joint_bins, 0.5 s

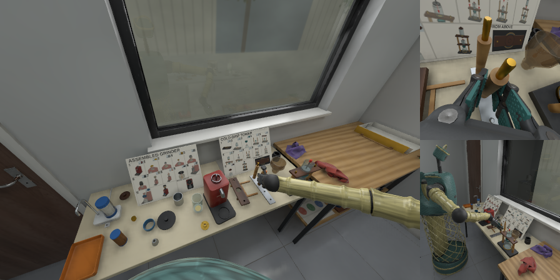R joints 81 43 68 109 23 55 90, 801 -129 80, 70 9 -71, 12 -99 0, 21. Torso joints 737. Base. Camera 134 25 840, 76 23 -60, 29 -96 0

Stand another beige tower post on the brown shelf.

146 137 130 128 152 127 116 25 128 128 128 128
